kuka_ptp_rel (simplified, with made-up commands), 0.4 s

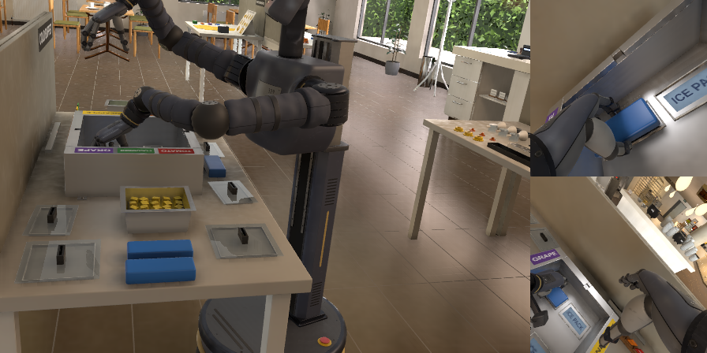R joints 116 66 -74 104 -93 97 -143, 492 -332 342, 0 0 -100, 100 0 0, 96, tips 15 -12 123, 21 106 124, 4 106 125, -13 107 122, -28 104 102. L joints 84 -4 -92 80 50 -75 73, 535 -173 32, -1 0 -100, -95 31 1, 50, tips 15 -14 124, 24 -79 126, 6 -79 125, -10 -42 56, -22 -42 51. Torso joints 598. Base. Camera 998 1313 576, -53 -77 -34, -84 54 9

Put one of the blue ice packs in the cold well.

L: PTP_REL {A1 -0.88, A2 -0.10, A3 -0.52, A4 -0.40, A5 -0.83, A6 0.62, A7 0.20}
L: GRIP(35.4)
